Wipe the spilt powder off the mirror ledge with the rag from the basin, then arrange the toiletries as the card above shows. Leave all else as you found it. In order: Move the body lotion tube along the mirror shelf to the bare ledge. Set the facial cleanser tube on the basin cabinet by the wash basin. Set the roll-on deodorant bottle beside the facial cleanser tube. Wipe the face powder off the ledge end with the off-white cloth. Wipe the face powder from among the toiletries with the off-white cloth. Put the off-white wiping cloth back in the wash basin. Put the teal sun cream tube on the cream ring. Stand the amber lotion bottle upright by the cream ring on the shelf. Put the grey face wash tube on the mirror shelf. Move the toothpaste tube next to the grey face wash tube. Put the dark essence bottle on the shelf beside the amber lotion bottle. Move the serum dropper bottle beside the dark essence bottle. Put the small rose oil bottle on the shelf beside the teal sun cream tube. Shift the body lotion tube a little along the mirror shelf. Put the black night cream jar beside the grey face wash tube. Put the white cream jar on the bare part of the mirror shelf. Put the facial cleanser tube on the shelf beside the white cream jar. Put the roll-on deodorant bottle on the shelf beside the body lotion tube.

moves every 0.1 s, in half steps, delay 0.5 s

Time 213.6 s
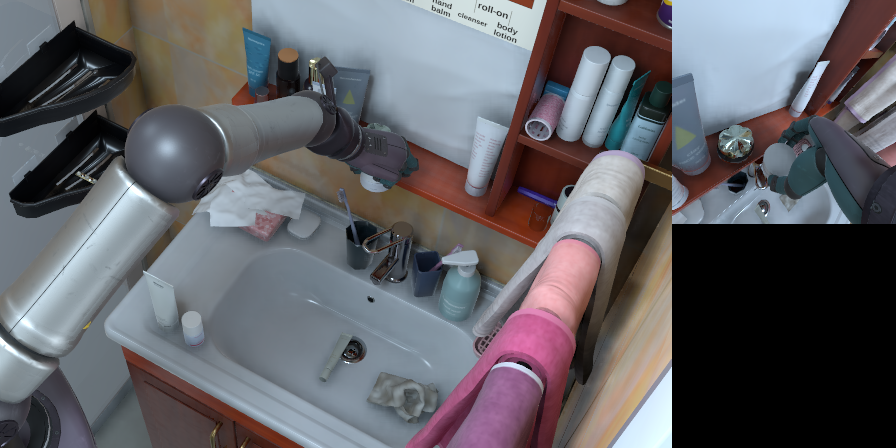C554 R532767478500595532600499503046t515515624i524576626m506577625r490543556l478542551e467671393

R501498498
hold
hold
R512504508504500499500
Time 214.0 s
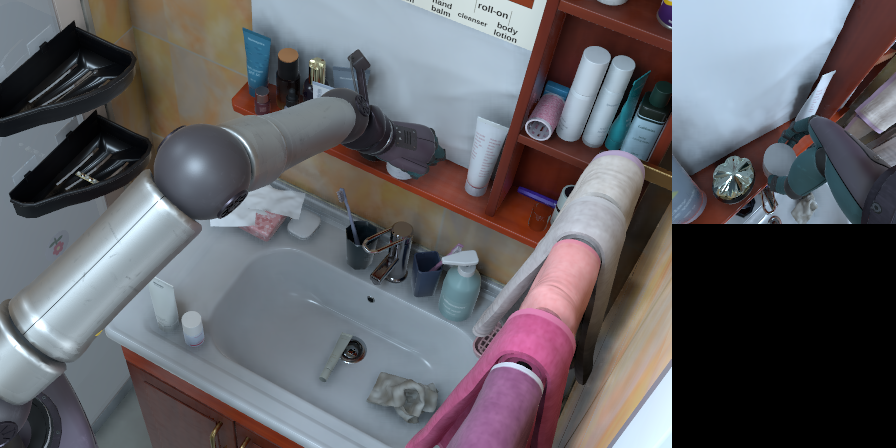C554 R538767482500593538600499501046t515515624i524576626m506577625r490543556l478542551e471676394

R524510518508502501500
R528518524510502501500
R523522520
R513522511
R505518504
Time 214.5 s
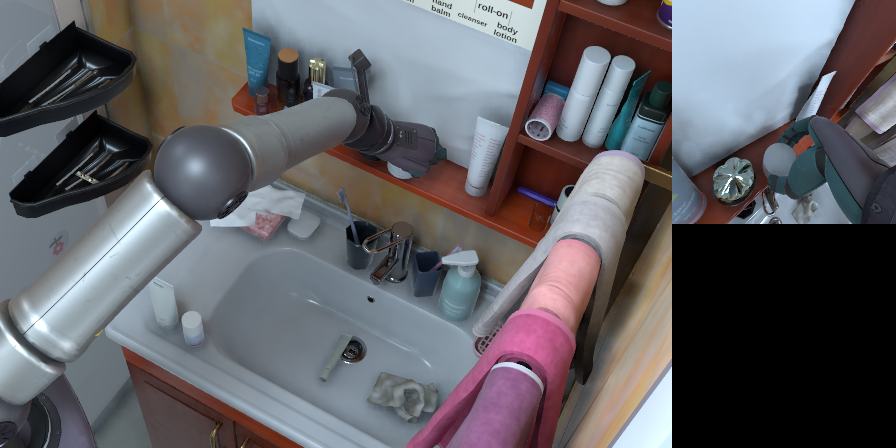C554 R539767483500593538600499501046t515515624i524576626m506577625r490543556l478542551e471676394

R503512499502500501500
hold
hold
hold
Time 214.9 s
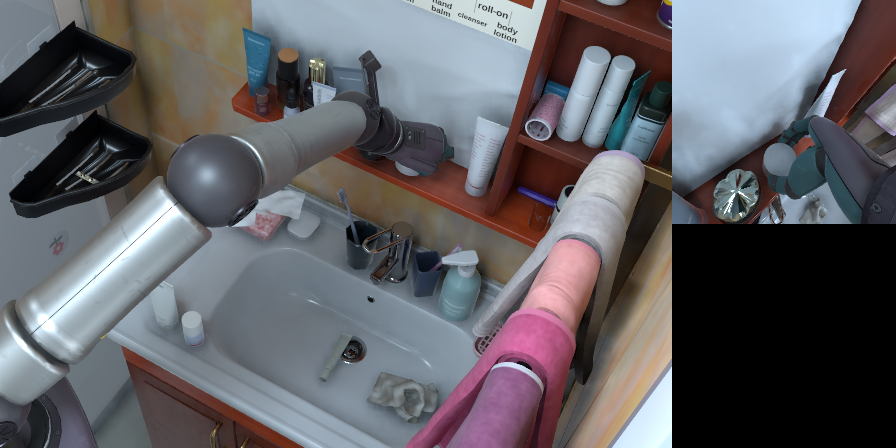C554 R543771487500591542600500500046t515515624i524576626m506577625r490543556l478542551e474682396

hold
Rt500509499i500496499m500496499
Rt500499500i500499500m500499500
Rt500498500i500502500m500502500
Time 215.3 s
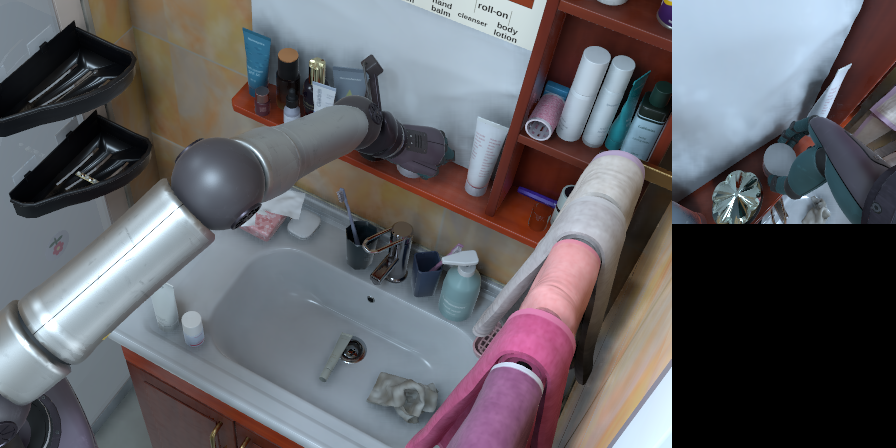C554 R543773487500591542600500500046t515515624i524576626m506577625r490543556l478542551e474684396

R499498497t500496500i500504500m500504500
Rt500494500i500509500m500508500r500499502l500499501
Ri500507500r500497503l500500503
Rt500498500m500504500r500499505l500499504
Rm500501500r500499503
Rt500501500r500500502l501498505
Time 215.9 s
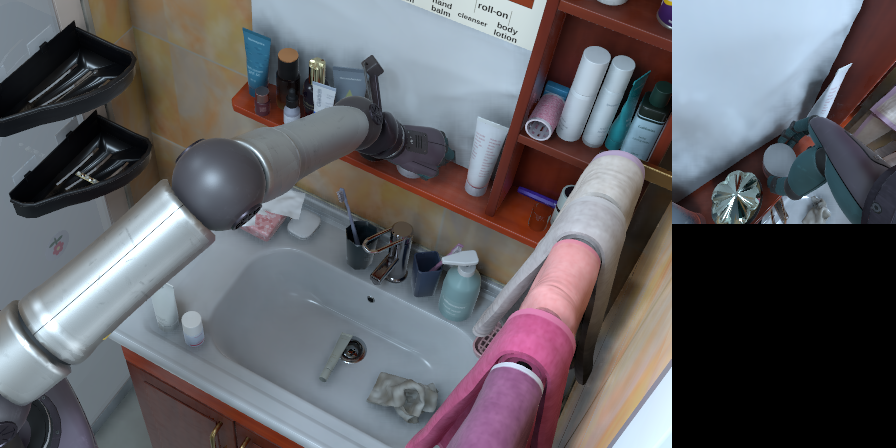C554 R543773487500591542600500500050t515512624i524578626m506578625r490543556l478542551e474684396

Rr500499505l501498503
Rl501499503
Rr500500504
Rl500500501
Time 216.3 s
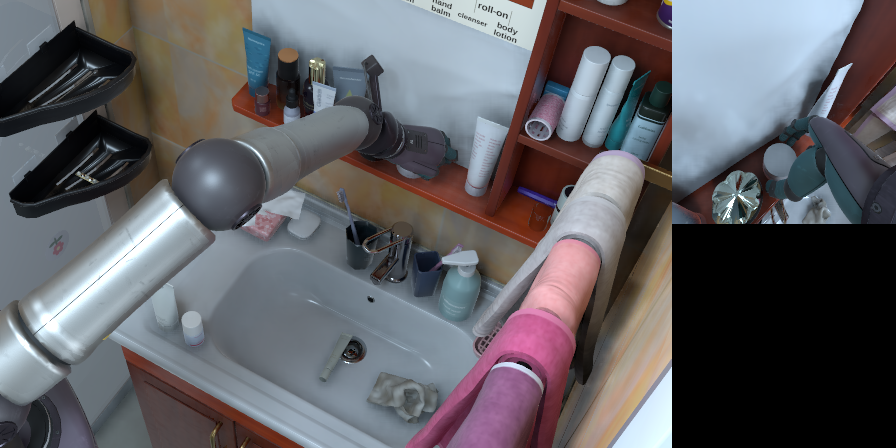C554 R543773487500591542600500500062t515508624i524585625m506585625r490541560l478541554e474684396

Rl500500501
hold
R498490493
R498478487
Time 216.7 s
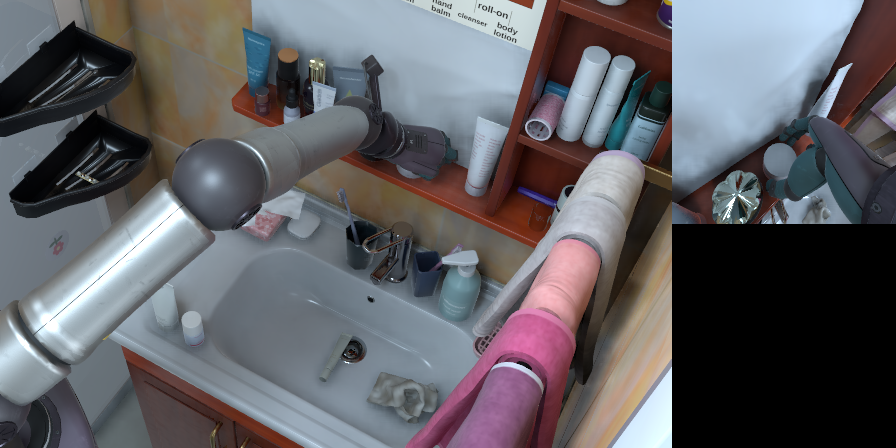C554 R543773487500591542600500500062t515509624i524585625m506585625r490540565l479539559e474684396

R497462478
R495452471
R480454464502504501500
R455468452503506503500
R427482439503510505500e447422483
R400492426502512507500
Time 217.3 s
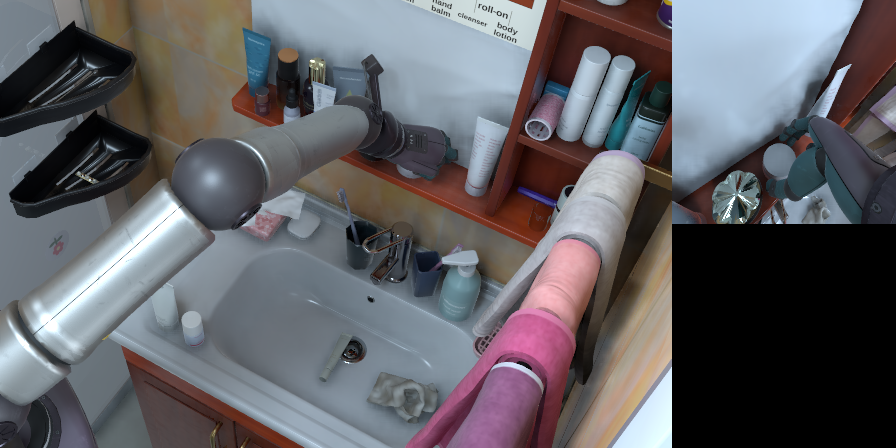C554 R543771486500591542600500500062t515509624i524585625m506585625r490540566l479539560e474682395

R381500419504516508500
R369506418504516508500
R365512418504518508500
R363518422502518507500
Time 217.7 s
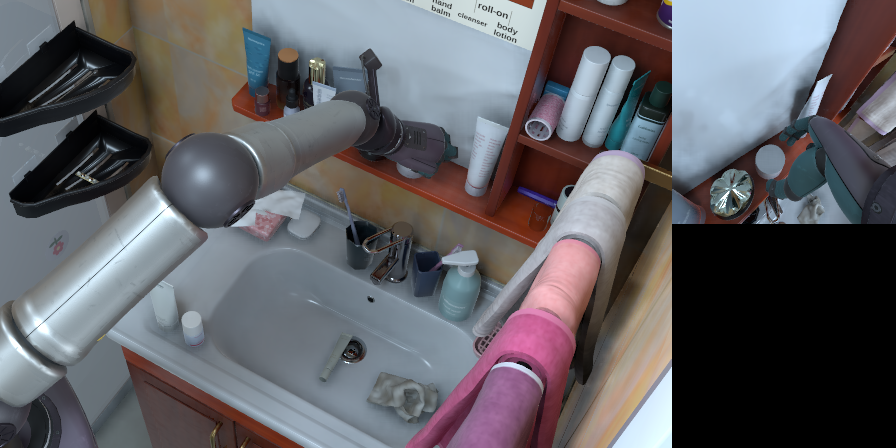C554 R539765481500590543600501498062t515509624i524585625m506585625r490540566l479539560e470672391

R362522428502518507500
R358526431502520507500
R357528435503522505500
R357532437503524503500
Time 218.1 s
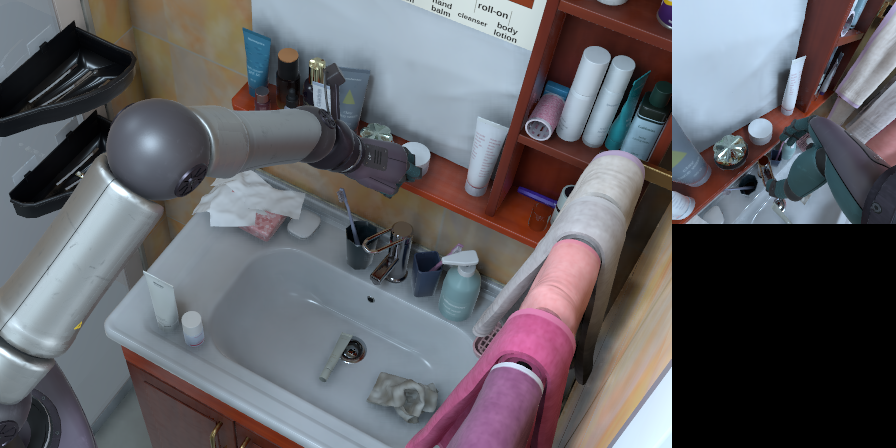C554 R522765469500589545599504491062t515509624i524585625m506585625r490540566l479539560e456659390

R357538443504524501500
R357542449504526501500
R357546454504528499500
R356552457505530497500
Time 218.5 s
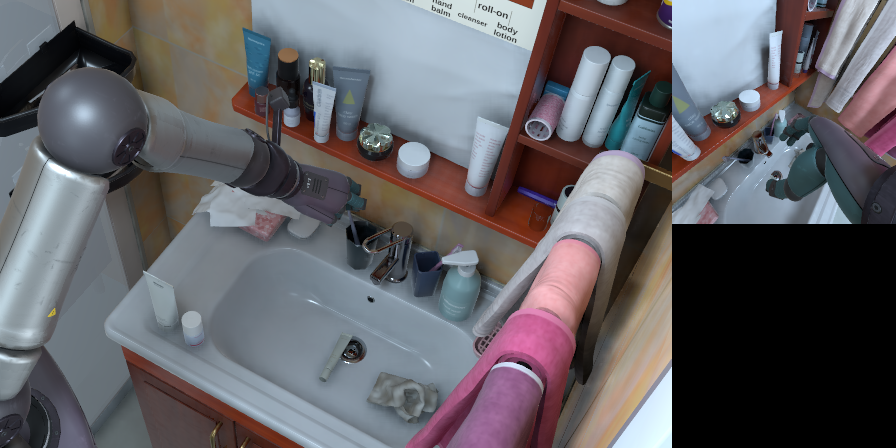C554 R500768458502589546598508480062t515509624i524585625m506585625r490540566l479539560e444651390

R357558462504530495500
R357564466504532493500i500499500
R362570472505534491500e442568607
R365578475506536489500
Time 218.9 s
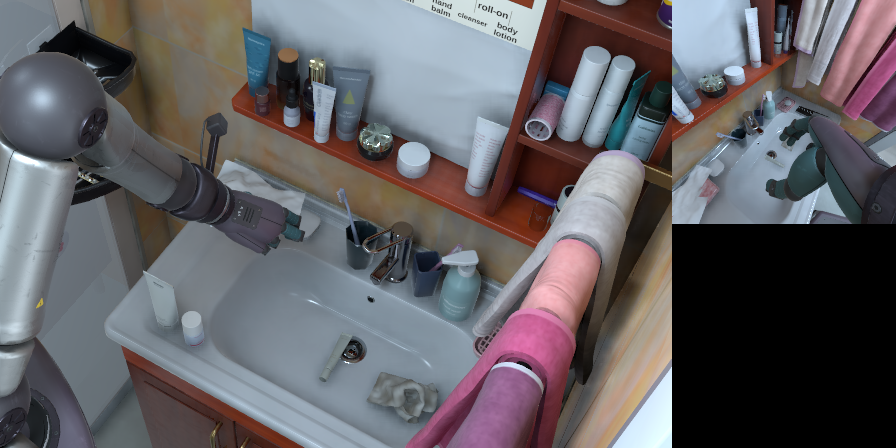C554 R478774450507588547594510468062t515509624i524585625m506585625r490540566l479539560e436650393

R369586483506538487500
R372594488509540484500
R379604492510542482500
R385612496511542480500
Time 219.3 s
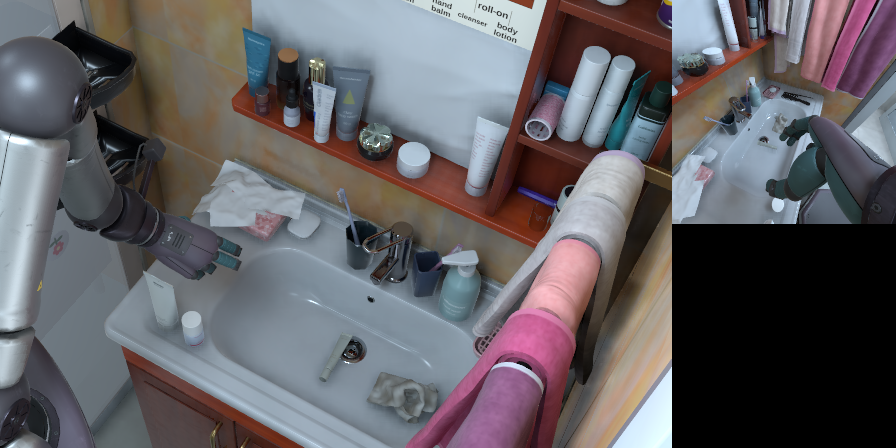C554 R456783444518586547588508452062t515509624i524585625m506585625r490540566l479539560e430657406

R399622501511542480500
R414628506511542478500
R440622510511536480500
R468606513507528483500
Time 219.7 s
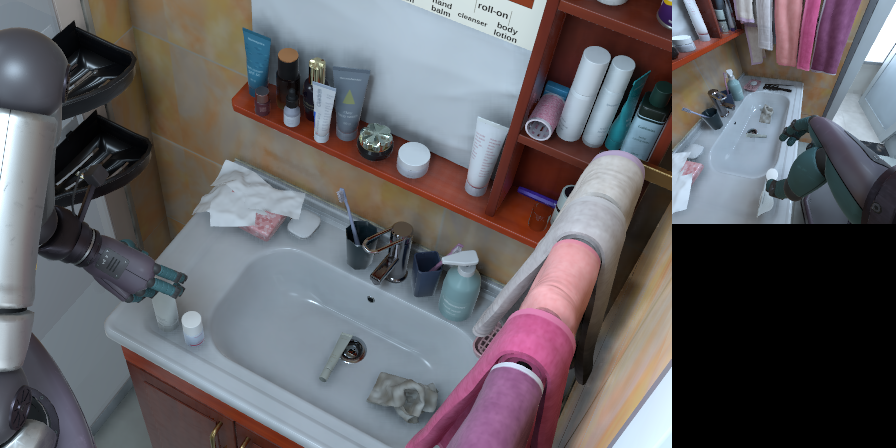C554 R437797442534582546576504436061t515509624i524584625m506585625r490540566l479539560e417674424

R490576511
R500544506
R501518503503502499500
hold
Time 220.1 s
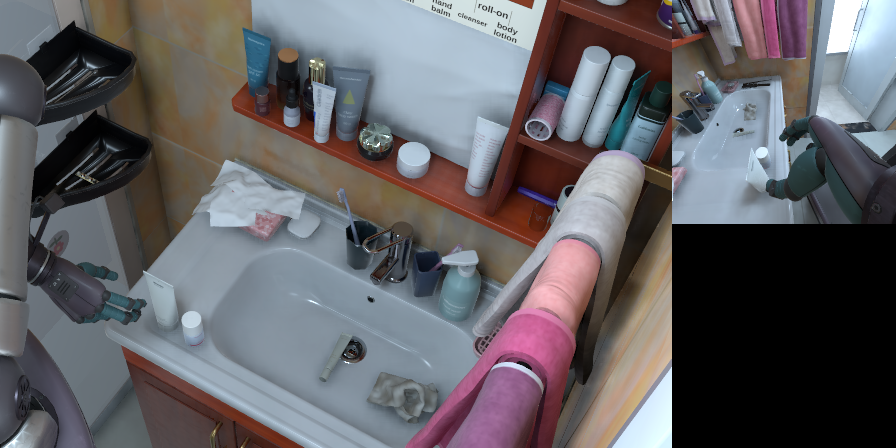C554 R422815442553575540560501420061t515509624i524584625m506585625r490540566l479539560e404700435

R498500499
hold
hold
hold
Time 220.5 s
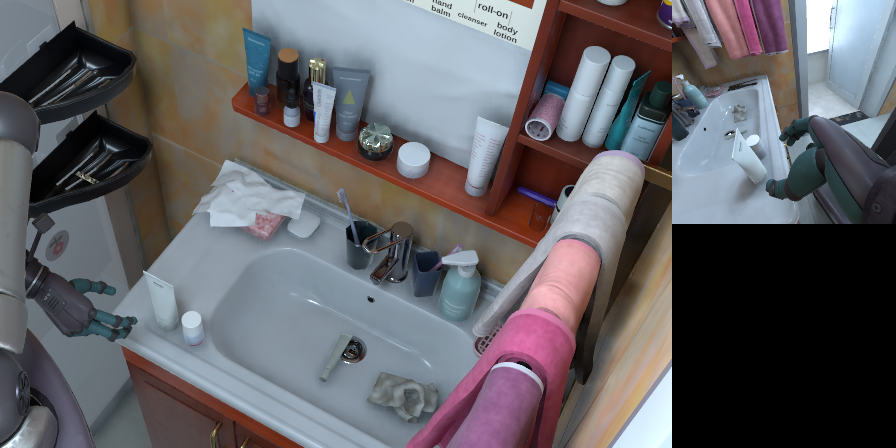C554 R420827444561571536552500415061t515509624i524584625m506585625r490540566l479539560e401711437

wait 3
R501500498
hold
R500500500
hold
R501498498
hold
hold
R513512504t500504500i500497500m500496500
R525528512t500510500i499495500m500495500r500500499l500500499
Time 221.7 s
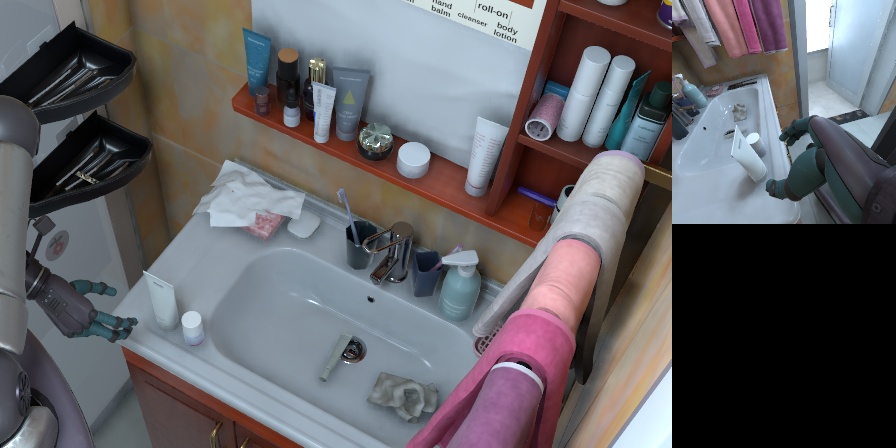C554 R420828445561570537552500415061t515509624i524584625m506585625r490540566l479539560e401712437

R541546522500498500500t500503500i500497500m500497500r500499500l501500500
R551556525500496500500t501511499i499494500m500494499r500500499l500500499
R554560528t500498500i500501500m500501500r500500501l500500501
R555560526500496500500m500501500
R547552524
R538542519t500497500i500501500
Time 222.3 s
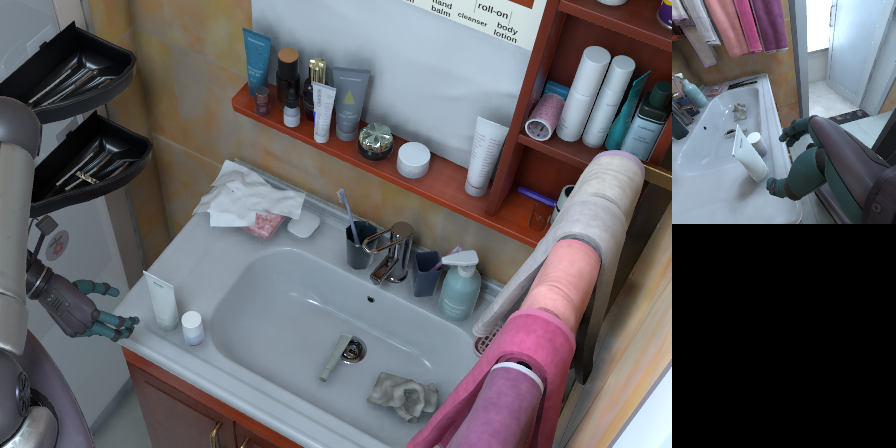C554 R422830446561570537552500414052t515514625i524581625m506581625r490540566l478539559e402715438

R530534516e504536499
R525528512
R518520508
hold
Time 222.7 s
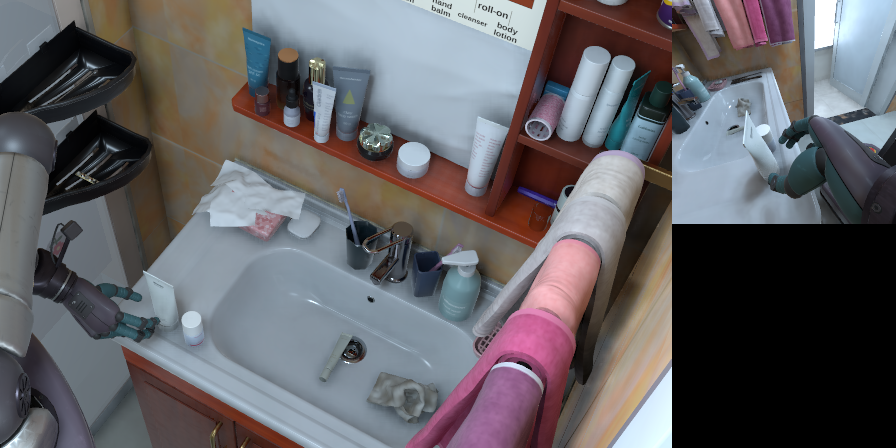C554 R430840450560570538553500415052t515514625i523581626m506581625r490540566l478539560e405723438

hold
hold
hold
Rt500505500i500495500m500495500
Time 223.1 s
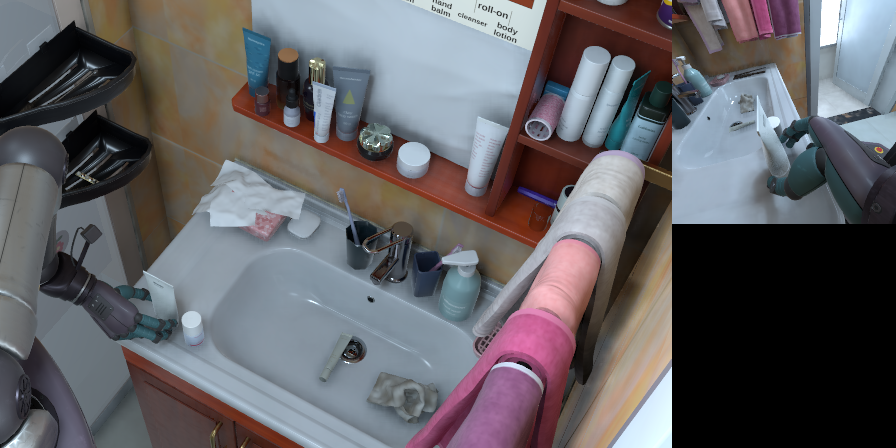C554 R435845453560570538554500416054t515513624i523581626m506581625r490540567l478539560e406728438

hold
Rt500505500i500495500m500495500
Rt500504500i500495500m500495500
Rt500504500i500495500m500495500
Rt500504500i500495500m500495500
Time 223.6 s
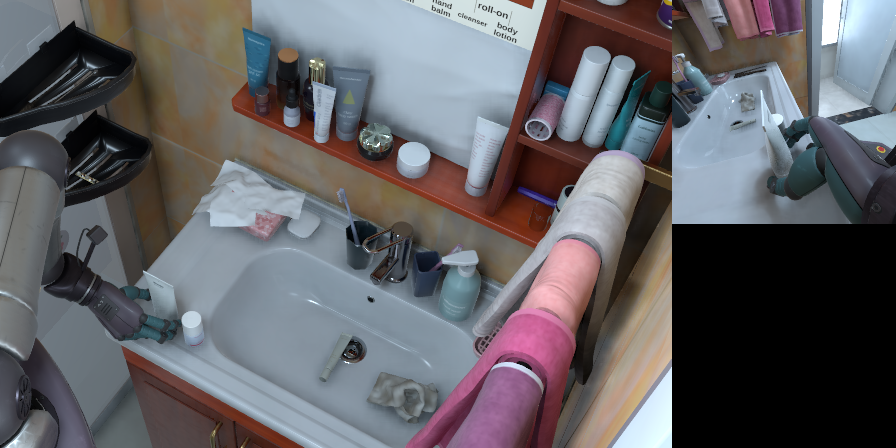C554 R436846454560570538554500416052t515513624i523580626m506580625r490540567l478539560e407729438

Rt500504500i500501500m500495500
Rt500501500i500499500m500499500
Rt500505499i500496499m500499499r500500499l501500499
Rt500509498i500493499m500496498r500500497l501500497
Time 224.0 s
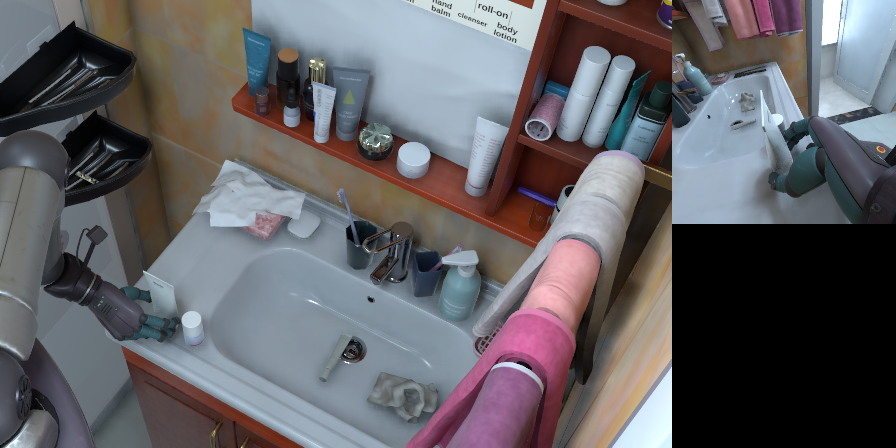C554 R436846454560570538554500416039t515519625i524574626m506573625r490540567l478539560e407729438

Rt501512497m500494498
Ri499494499r500500497l501500497
R499490496t501512498i499493499r500500497l501500497
R497476495r500500497
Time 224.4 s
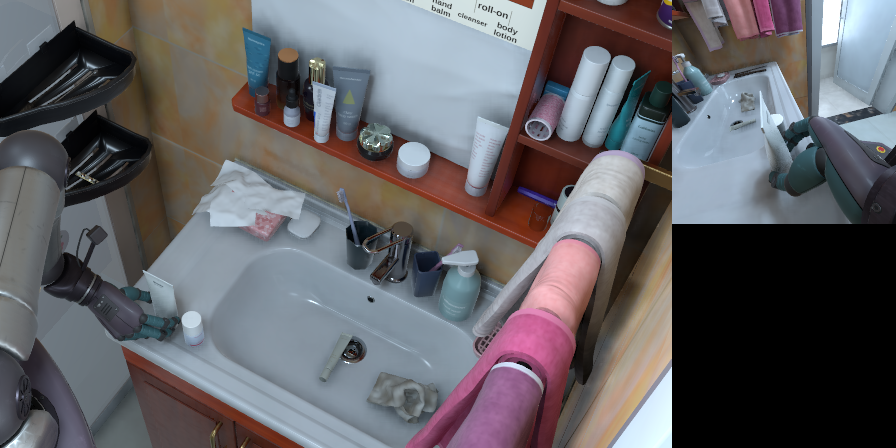C554 R436846454560570538554500416037t515520625i524573626m506571625r490540566l479539560e407729438

R499454496501498498500r500500497l500500498
R504432495499496496500i499494499r500500497l500500498
R514410496501492492500
R523390499499490489500r500501497l500501498
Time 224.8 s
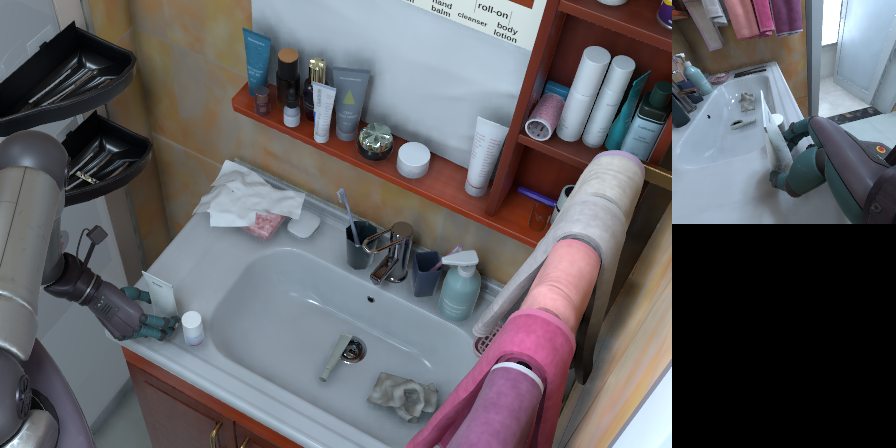C554 R436846454560571538554500416035t515521624i524572626m506571625r490540562l479539556e407728438

R535376501501488485500
R545368504501488485500
R553364505501486484500t502512498r499501499l500501499e505386478
R558360508501484484500e505386472
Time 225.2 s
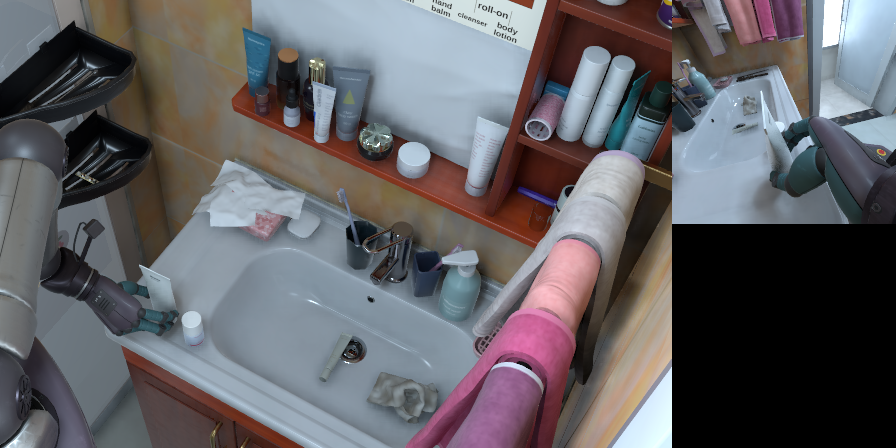C554 R436838454560570539555499417035t515521624i524572626m506570625r491540559l479539553e407721439

R564360510501484484500e507388466
R568362511501484484500r500502499l500501499e512392462
R574364511501486485500e514396456
R577366515501486485500e520400452
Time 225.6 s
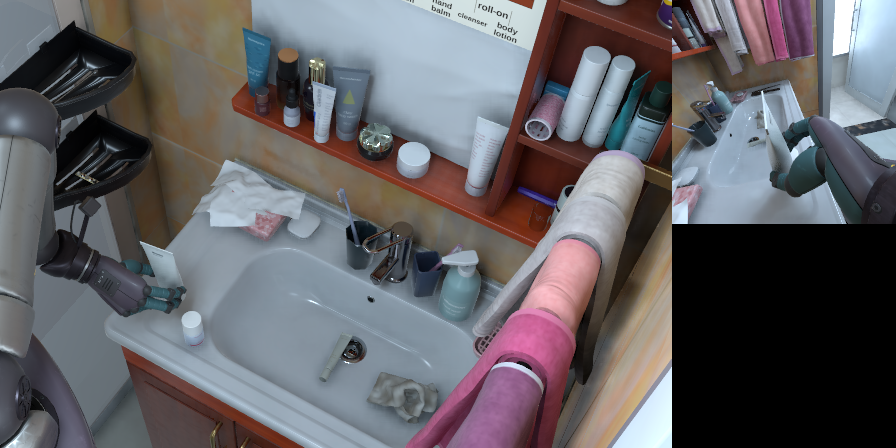C554 R443818455562565544561495421035t515521624i524572626m506570625r490541557l479540552e408704437

R581368516501486485500
R583372516500486487500
R587374518500488487500
R591378519499488489500
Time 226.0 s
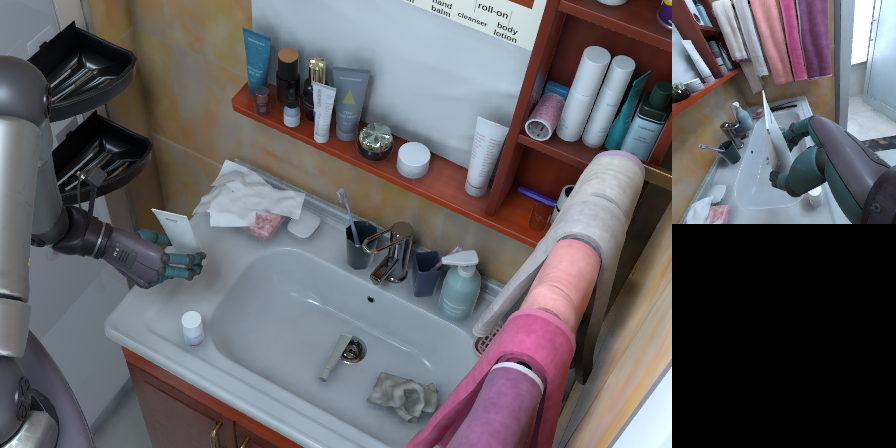C554 R453796457563560549567490427035t515521624i524572626m506570625r490543556l478542551e410686431

R596380521501490490500
R600384522501490492500
R604388523500492494500
R608392524499492496500
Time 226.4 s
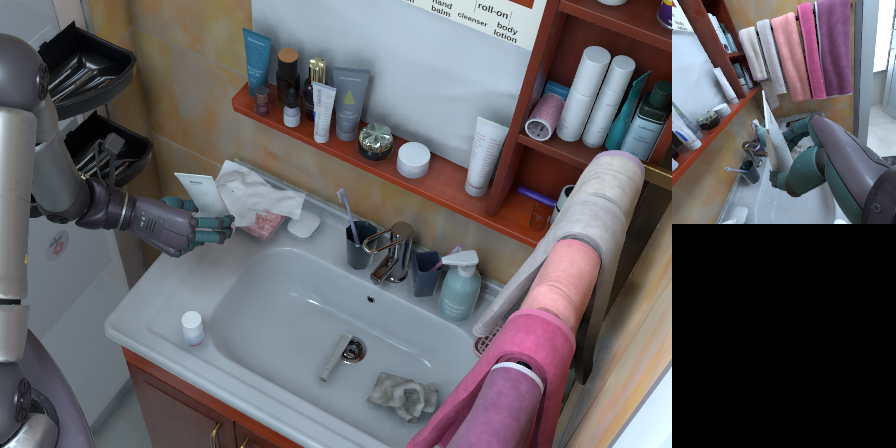C554 R466776461563556554572485432035t515521624i524572626m506570625r490543556l478542551e414671422

R612396526
R617400528
R621408529500500500500
R627416531501502504500
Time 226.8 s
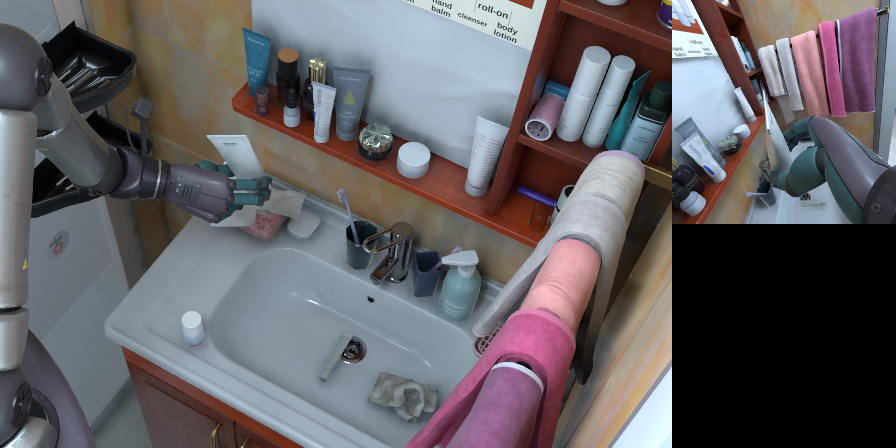C554 R481758465562553558575482436035t515521624i524572626m506570625r490543556l478542551e419661413

R633428531499504508500
R639438531501508511500
R642458529499512515500
R644480530500516521500
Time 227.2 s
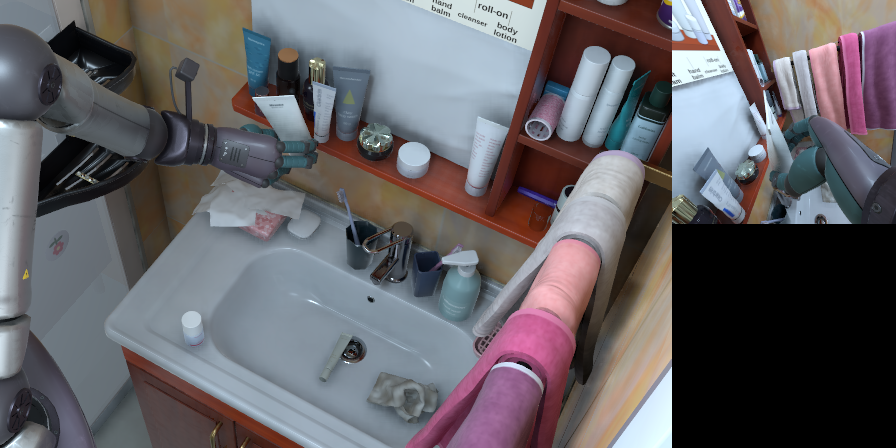C554 R499743470562553559576481437035t515521624i524572626m506570625r490543556l478542551e425655405

R640512529498520525500
R632546526500522527500
R615578521500522525500e590610546
R595602518499518523500
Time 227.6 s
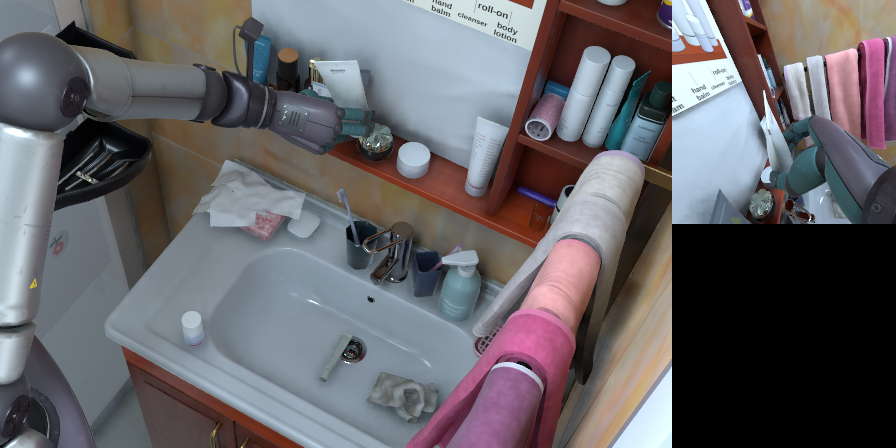C554 R521733476561556556574485435035t515521624i524572626m506570625r490543556l478542551e434656404

R571606515501514517500
R549596512500510513500
R530570505
R514540502
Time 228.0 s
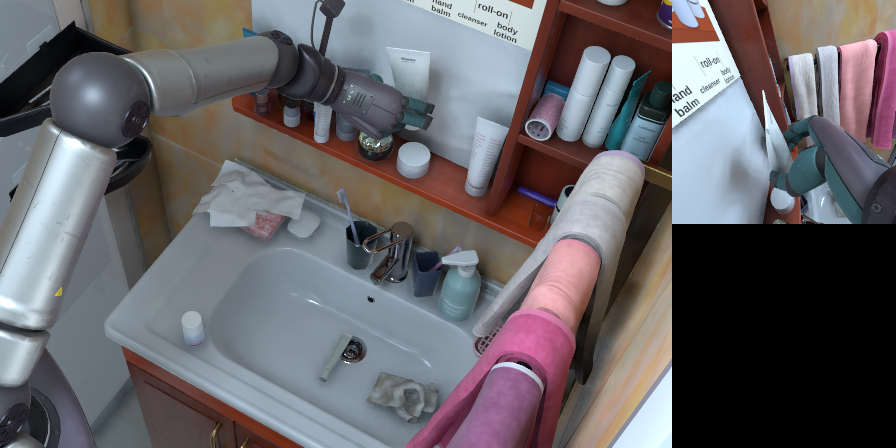C554 R542739481559565548568494427035t515521624i524572626m506570625r490543556l478542551e448669409

hold
hold
hold
hold
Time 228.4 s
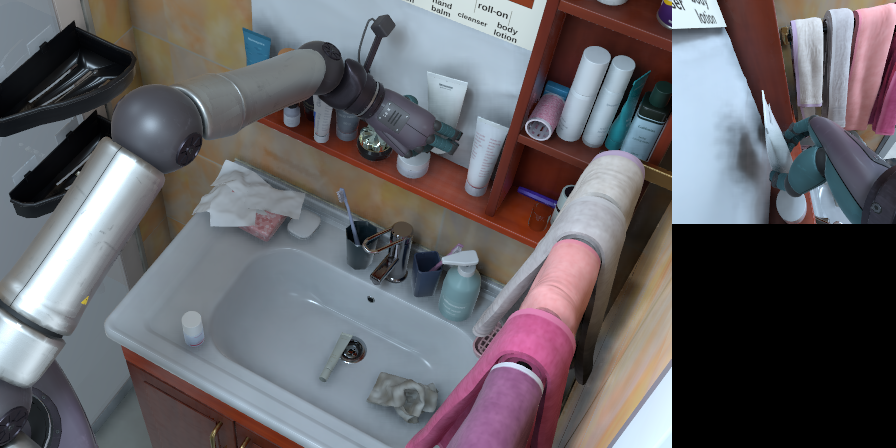C554 R551755484556570544563499422035t515521624i524572626m506570625r490543556l478542551e457684414

R503512499
R506526500
R510542503501502503500
R509546505
